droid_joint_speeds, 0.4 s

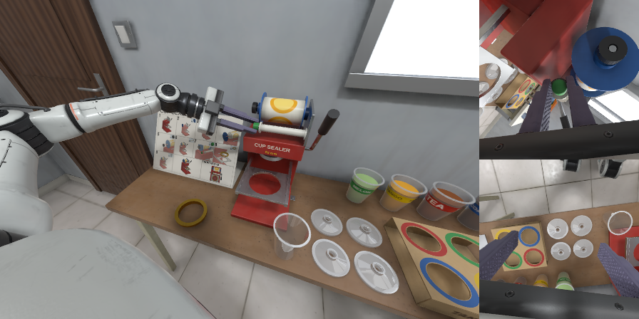R joints 155 26 -125 81 -36 102 -138, 403 -173 437, 0 0 -100, 0 100 0, 128. L joints 105 81 -102 100 144 -39 -106, 561 284 296, 60 -72 -36, 68 21 71, 23. Torso joints 298. Base. Head 34 37. Camera 141 51 521, 66 45 -60, 56 -83 0

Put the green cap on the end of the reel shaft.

[0.00, -0.01, 0.01, 0.00, 0.00, 0.00, 0.01, 0.00, -0.02, 0.05, 0.03, -0.02, 0.04, -0.06, -0.07, 0.90, 0.000, 0.000, -0.001, -0.004, 0.00, 0.00]
